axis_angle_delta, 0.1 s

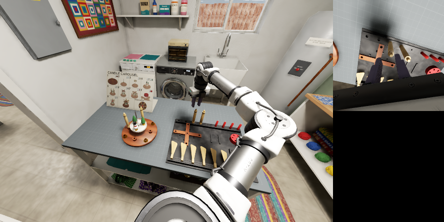R 832 -46 1009, 0 1 -100, 50 -87 -1, 31. Base. Camera 252 18 1440, 73 16 -66, 21 -98 0

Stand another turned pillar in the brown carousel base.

position: 0.0 -0.8 -0.9; rotation: -0.95 -0.25 -0.19 0.2
base: 0.0 0.0 0.0
